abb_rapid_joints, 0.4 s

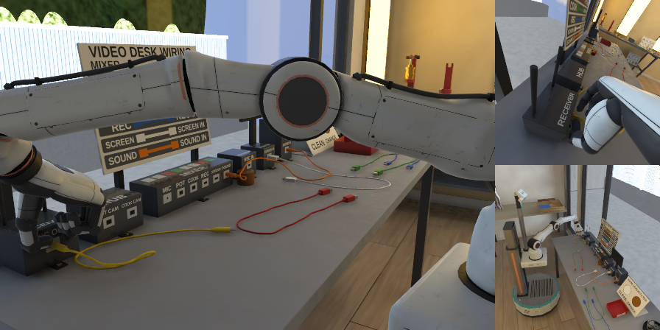R joints -44 68 32 -76 116 94, 701 399 44, 24 1 -97, 13 -99 2, 9, tips 25 45 154, 25 89 157, 9 61 104, -14 57 93, -31 56 81. Torso joints 394. Base. Camera -25 703 372, 65 -72 -25, -74 -67 0
MoveAbsJ [-44.1,67.5,32.4,-76.4,116.3,94.2], vmax, fine, tool0;
g_MoveTo 9.0;
Set_thumb [24.6,45.0,154.2];
Set_index [25.0,89.3,156.5];
Set_middle [9.0,61.3,104.1];
Set_ring [-14.1,56.9,92.6];
Set_little [-31.1,56.3,81.3];
Set_torso [394.0];
Set_base [0.0,0.0,0.0];

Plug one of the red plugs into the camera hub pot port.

MoveAbsJ [-44.2,53.6,53.6,-72.5,106.9,102.6], vmax, fine, tool0;
g_MoveTo 9.5;
Set_thumb [24.7,44.6,154.2];
Set_index [24.9,89.3,156.4];
Set_middle [9.1,61.7,105.5];
Set_ring [-14.2,57.2,93.1];
Set_little [-30.1,56.2,83.7];
Set_base [-0.2,0.0,0.0];
